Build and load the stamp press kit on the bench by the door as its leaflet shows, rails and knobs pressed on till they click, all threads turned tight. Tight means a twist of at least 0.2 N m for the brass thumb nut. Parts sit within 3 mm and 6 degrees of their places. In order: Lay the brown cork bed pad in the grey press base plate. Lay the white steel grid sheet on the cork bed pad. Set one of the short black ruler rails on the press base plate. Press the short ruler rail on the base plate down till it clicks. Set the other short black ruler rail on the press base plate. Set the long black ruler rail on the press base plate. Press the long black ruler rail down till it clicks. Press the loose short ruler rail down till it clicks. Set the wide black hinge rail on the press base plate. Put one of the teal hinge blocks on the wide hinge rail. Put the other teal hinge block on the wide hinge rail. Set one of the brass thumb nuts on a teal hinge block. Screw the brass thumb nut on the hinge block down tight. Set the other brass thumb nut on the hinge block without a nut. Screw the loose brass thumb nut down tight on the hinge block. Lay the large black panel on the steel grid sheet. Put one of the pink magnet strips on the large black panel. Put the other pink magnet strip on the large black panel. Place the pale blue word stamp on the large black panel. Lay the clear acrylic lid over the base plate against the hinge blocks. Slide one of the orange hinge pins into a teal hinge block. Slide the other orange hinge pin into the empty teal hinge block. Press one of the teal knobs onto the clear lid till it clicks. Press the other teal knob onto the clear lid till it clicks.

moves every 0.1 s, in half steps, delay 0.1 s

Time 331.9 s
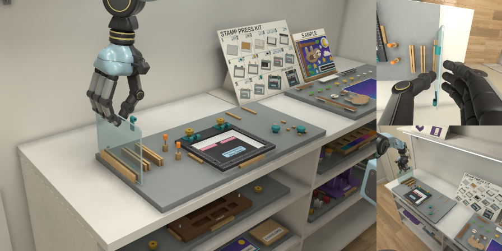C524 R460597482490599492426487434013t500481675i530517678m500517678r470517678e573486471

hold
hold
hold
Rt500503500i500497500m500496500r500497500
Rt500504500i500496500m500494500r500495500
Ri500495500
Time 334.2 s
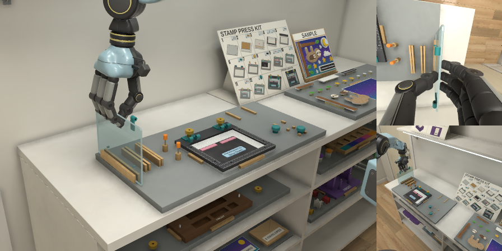C524 R460598482489599492426487434000t500487675i530510677m500509678r470509678e573486471

hold
R502494500
R502488500
R500476500
R500464500
R502448502500502500500
R510440503500506500500
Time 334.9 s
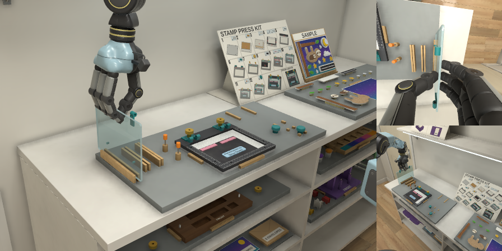C524 R460594482489599492426486434000t500487675i530510677m500509678r470509678e574485471

R527440505500514500500
R549450508500524500500
R574466513500536500500
R593480516500546498500
R605492519500552498500
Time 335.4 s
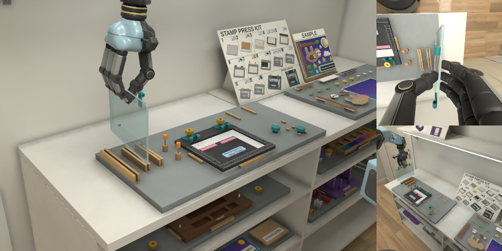C524 R469581484488599494416486447000t500487675i530510677m500509678r470509678e584473467

R607496518500554498500
R609498518500556500500
R609498520500556498500
R611498520500556498500
R609496518500556498500
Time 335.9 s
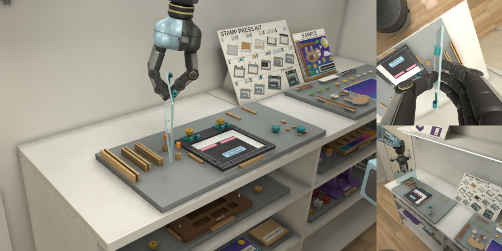C524 R495581488486599500401486491000t500487675i530510677m500509678r470509678e601457458

R609496520500556498500
R609498518500554498500
R609500520500554498500
R607498518500554498500
R605498519500554498500
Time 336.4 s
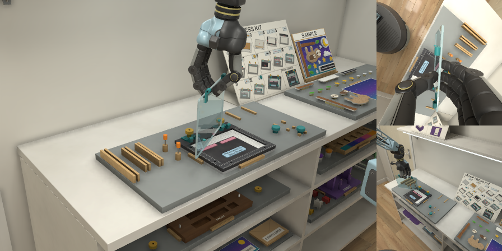C524 R522581493487599505408486538000t500487675i530510677m500509678r470509678e616447447

R601504517500552498500
R587518515500544498500
R566530512500534498500
R541538507500522498500
R523540503500512498500
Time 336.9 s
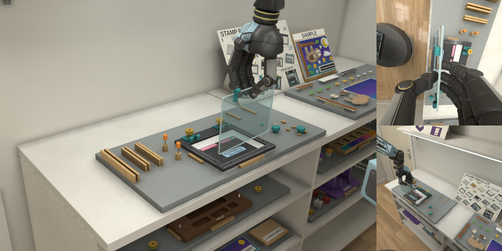C524 R544583497490599509429487569000t500487675i530510677m500509678r470509678e625442440

R508530501
R502520500
R500508500500500500500
hold
hold
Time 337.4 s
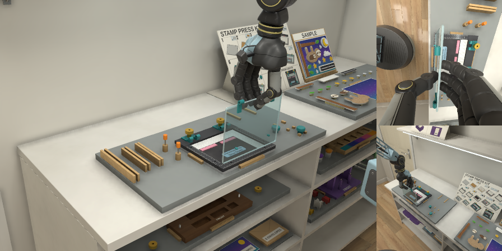C524 R548591498492599510435487575000t500487675i530510677m500509678r470509678e622444442

hold
hold
hold
R498500498
R496502497
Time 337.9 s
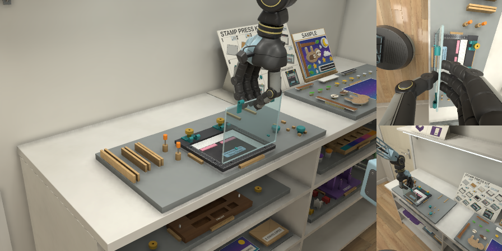C524 R548591498492599510435487575000t500487675i530510677m500509678r470509678e622444442

R496502497502500502500
R498504496
R500506498
R500510500
R500512502
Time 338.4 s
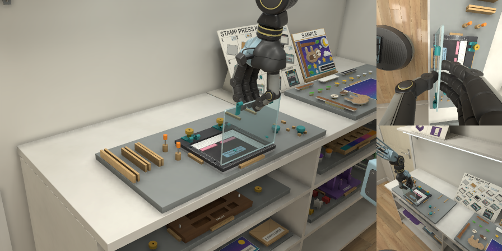C524 R547592497491599511435486575000t500487675i530510677m500509678r470509678e622444442

R500508500
R502498500
hold
hold
hold
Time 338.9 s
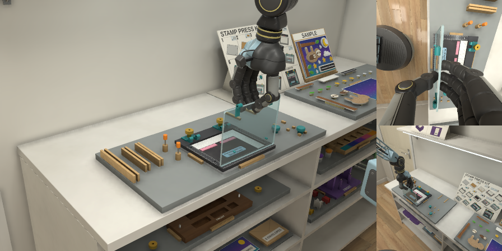C524 R547594498491599511435486575000t500487675i530510677m500509678r470509678e621444443

hold
hold
R491500509493500495500
R480502519486500488500t500516493i500492497m500490496r500491497
R466506537477500481500t500513494i500493497m500491496r500493497
R459510544473500475500t500511495i500494498m500492497r500494498
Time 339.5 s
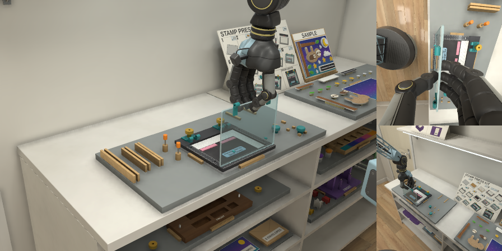C524 R545594500496600505434494575000t500487675i530510677m500510678r470509678e618446446

R456516548468500474500t500510496i500495498m500493497r500495498
R456522548468500472500t500509496e413580588
R460528546468500474500t500508497i500496499m500494498r500496498e402586571
R461530541471500476500e401590561
R464534537473498475500t500507497i500496499m500495498
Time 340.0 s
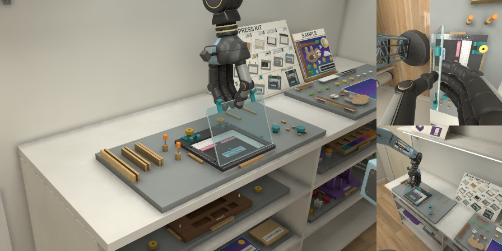C524 R535598511518596479437528573000t500487675i530510678m500510678r470510678e599462466

R468538536473498475500
R470544532473500477500t500507498
R476548529475500479500
R481552523475500479500t500506498
R486558516477500479500
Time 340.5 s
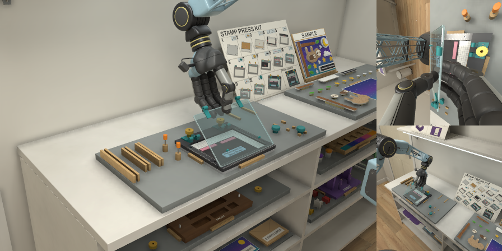C524 R528607519536583458445555563001t500487675i530511678m500510678r470510678e581488483

R491566507477500479500
R498566500480500482500
R503560496484500488500
R505546495491500491500
R503532496
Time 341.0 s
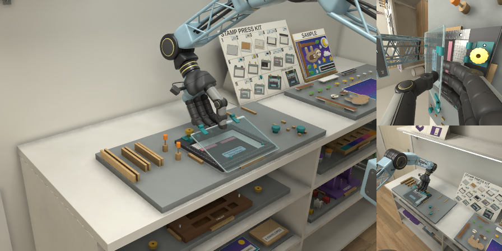C524 R527622520547569445455573552001t500487675i530511679m500511679r470511678e571514493

hold
hold
R502500500
hold
hold
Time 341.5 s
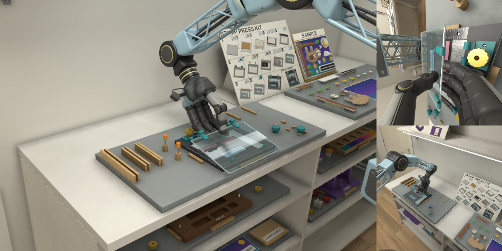C524 R528625520549567444456574551001t500487675i530512679m500512679r470512679e569519494

hold
R500492500507500507500t500503499i500496498m500495498r500496498
R500488500516502514500t500501500i500499500m500499500r500499500
R502488500525502521500t500499500i500501500m500501500r500501500
R502498500527500523500
R500502500527500523500t500498500i500500499m500500499r500500499
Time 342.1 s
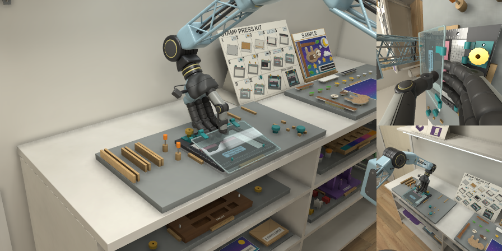C524 R528624520544573448452568556003t500487675i530513679m500513679r470513679e572509491

R500502500527500525500i500500499m500500499r500500499
R500502502529500524500t500495501i500503499m500502499r500502499
R500504502529500524500t500491501i500505498m500505498r500504498
R498506502529500524500t500491501i500503497m500503497
R498504502529500524500t500492501r500501497
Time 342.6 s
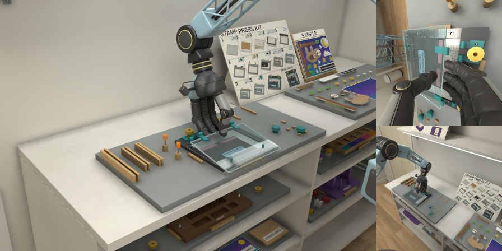C524 R527625520526591469441540569014t500482675i530519679m500519680r470519679e579491483

R498500502529500524500t500498501i500500499m500500499r500500499
R498502502525500521500t500502500i500499500m500499500r500499500
R500500502516500514500i500499501m500499501r500499501
Ri500499501m500499501
R500500500502500502500
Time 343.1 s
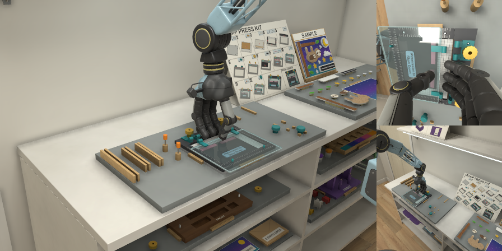C524 R526626521509599490436514575018t500478676i530519677m500519678r470519677e585478475

Rt500501500
hold
hold
hold
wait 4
R500494500
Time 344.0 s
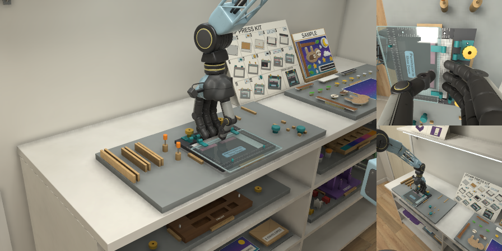C524 R526626521508599491436513575016t500479676i530519678m500519678r470519678e585478475

R502486498
R509476491502500502500
R520472479507500505500
R535476461511498509500
R548486447513498510500
